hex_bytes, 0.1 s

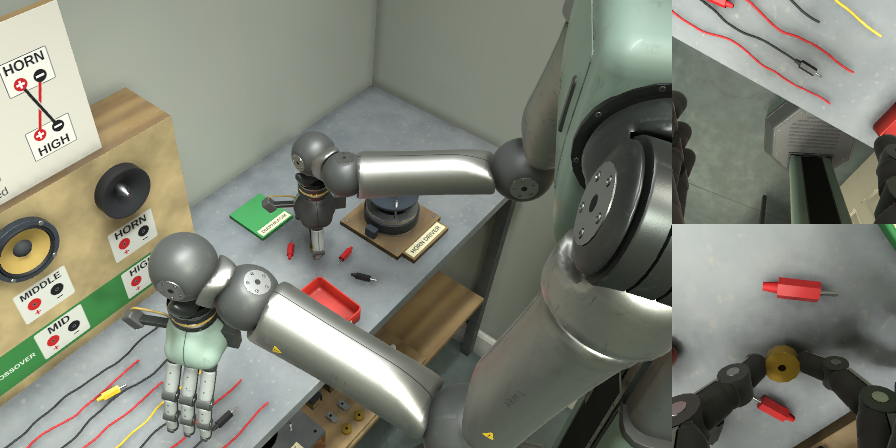R -27 972 877, 0 100 0, -15 0 99, 19, tips 0 -21 144, 23 85 141, 0 16 146, -23 88 141. L -160 800 477, 0 100 0, 25 0 97, 126, tips 0 76 145, 23 -74 147, 0 -74 147, -23 -74 147. Base. Camera 1001, 1 72 69, 100 -1 0

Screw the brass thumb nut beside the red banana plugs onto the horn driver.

7D980479A7FD800726F68800800800800800800800800800800800800800800800800800800000800800800800800800800800800800800800800800800
